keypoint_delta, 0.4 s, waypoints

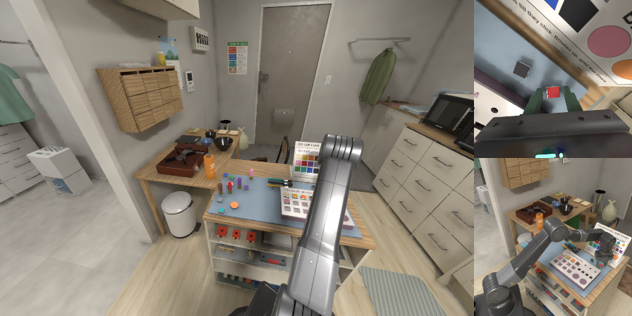R 513 607 666, 0 100 0, 85 0 53, 42. Base. Camera 639, 0 52 85, 100 0 0

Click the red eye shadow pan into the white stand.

R500500499534500524466499481 B501500500
